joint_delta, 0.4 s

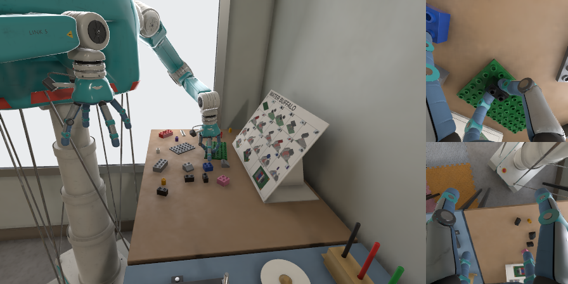R joints 74 25 -71 120 78 -95 17, 288 -32 249, 0 0 -100, 0 100 0, 126, tips 0 -73 123, 72 0 123, 0 72 123, -72 0 123. L joints -18 49 -13 117 36 -81 64, 240 427 23, 7 5 -100, -76 -65 -9, 9, tips 0 11 122, 96 0 108, 0 -11 122, -96 0 108. Torso joints 560. Base. Camera 813 -251 478, -58 70 -42, 75 66 6

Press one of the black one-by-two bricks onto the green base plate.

R500499500498500500499500 L501496495489496508497491t500472477i501500499m500538464r499500499 B500500500
